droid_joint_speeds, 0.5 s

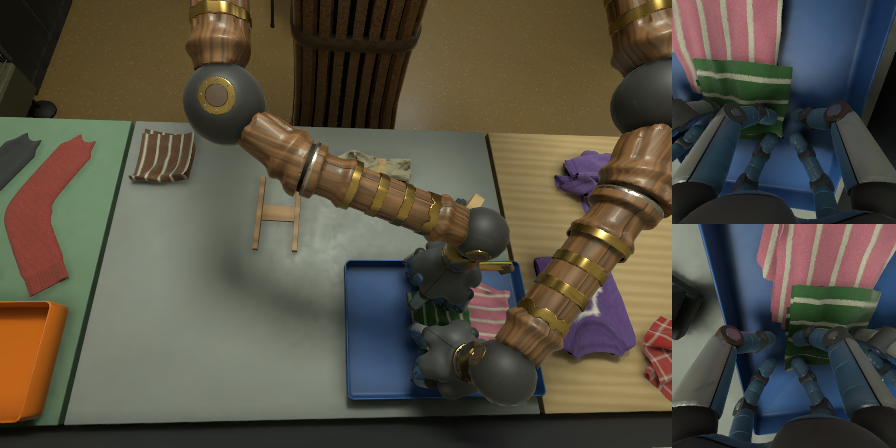R joints 5 63 -94 76 59 -78 120, 665 146 27, 10 1 -100, 70 -71 6, 40, tips 0 -30 179, 30 0 179, 0 30 179, -30 0 179. L joints 19 72 -103 54 87 -75 -99, 794 142 25, -13 0 -99, 71 70 -9, 35, tips 0 28 178, 27 0 177, 0 -26 177, -27 0 177. Torso joints 424. Base. Camera 824 -112 800, -37 7 -93, 1 100 7

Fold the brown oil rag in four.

[0.05, 0.09, 0.01, 0.17, 0.04, -0.11, 0.08, 0.79, 0.000, 0.000, 0.000, 0.000, 0.000, 0.000, 0.000, 0.000, 0.000, 0.000, 0.000, 0.000, 0.02, 0.08, 0.06, 0.07, 0.03, -0.13, 0.03, 0.80, 0.000, 0.000, 0.000, 0.000, 0.000, 0.000, 0.000, 0.000, 0.000, 0.000, 0.000, 0.000, -0.001, 0.000, 0.000, 0.000]
